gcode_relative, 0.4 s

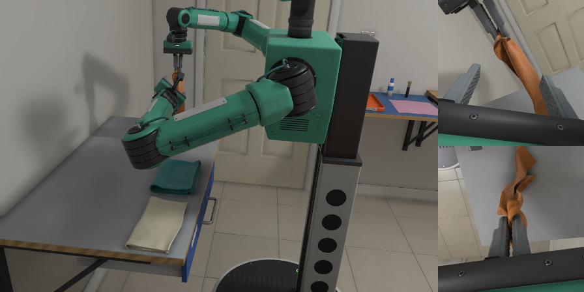R 495 -309 1129, 0 1 -100, 100 8 0, 5. L 488 -206 1093, 7 -100 -1, -77 -5 -64, 80. Base. Camera 155 1264 1523, 9 -91 -41, -99 -12 4

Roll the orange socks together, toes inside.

T1 G91 G1 X0.6 Y0.9 Z-0.5 A0.0 B0.0 C0.0 S2.7
T2 G91 G1 X0.2 Y0.3 Z0.0
